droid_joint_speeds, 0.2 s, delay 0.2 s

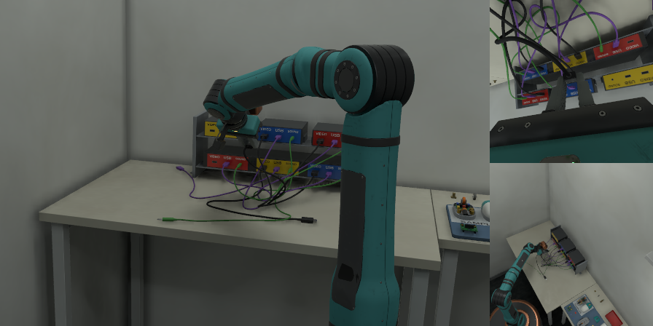R joints -43 -2 109 -53 53 82, 637 348 171, 75 -17 -64, 22 97 0, 19. Camera -1082 0 565, 95 20 -25, 21 -98 4

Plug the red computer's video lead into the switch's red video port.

[-0.06, 0.33, -0.28, 0.00, -0.20, -0.11, 1.00]
